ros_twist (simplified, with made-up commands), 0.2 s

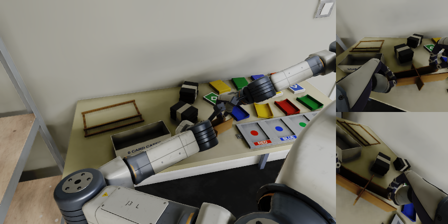R 468 -224 79, 11 6 -99, 99 -12 10, 0, tips 15 41 124, 23 53 125, 7 54 125, -10 43 56, -22 42 51. L 457 -62 78, 4 -49 -87, -100 -7 -1, 0, tips 16 -41 124, 19 -53 125, 6 -45 63, -10 -43 56, -22 -42 51. Base. Camera 69 378 671, 60 -49 -63, -65 -76 -3

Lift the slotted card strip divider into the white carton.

right_twist: {linear: {x: -0.003, y: 0.001, z: 0.087}, angular: {x: 0.00, y: 0.00, z: -0.05}}
right_gripper: {position: 0.000}
right_thumb: {thumb_x: 0.000, thumb_y: 0.000, thumb_z: 0.000}
right_index: {index_x: 0.000, index_y: 0.000, index_z: 0.000}
right_middle: {middle_x: 0.000, middle_y: 0.000, middle_z: 0.000}
right_ring: {ring_x: 0.000, ring_y: 0.000, ring_z: 0.000}
right_little: {little_x: 0.000, little_y: 0.000, little_z: 0.000}
left_twist: {linear: {x: -0.007, y: 0.005, z: 0.084}, angular: {x: -0.01, y: 0.00, z: 0.08}}
left_gripper: {position: 0.000}
left_thumb: {thumb_x: 0.000, thumb_y: 0.000, thumb_z: 0.000}
left_index: {index_x: 0.000, index_y: 0.000, index_z: 0.000}
left_middle: {middle_x: 0.000, middle_y: 0.000, middle_z: 0.000}
left_ring: {ring_x: 0.000, ring_y: 0.000, ring_z: 0.000}
left_little: {little_x: 0.000, little_y: 0.000, little_z: 0.000}
cmd_vel: {linear: {x: 0.000, y: 0.000}, angular: {z: 0.00}}
